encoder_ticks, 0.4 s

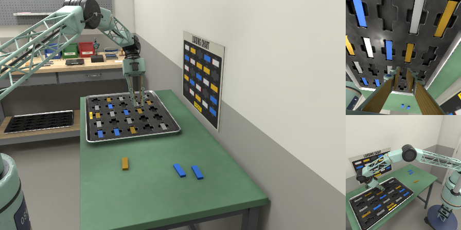R joints -56 68 52 -17 87 -29, 620 697 81, 0 -51 -86, 100 -1 1, 26. Torso joints 227. Base. Camera 380 -812 651, 26 88 -39, 96 -28 0
1412,2816,2637,1857,3036,1720,26,227,0,0,2048

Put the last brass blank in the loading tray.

1435,2722,2868,1848,2915,1753,26,227,0,0,2048
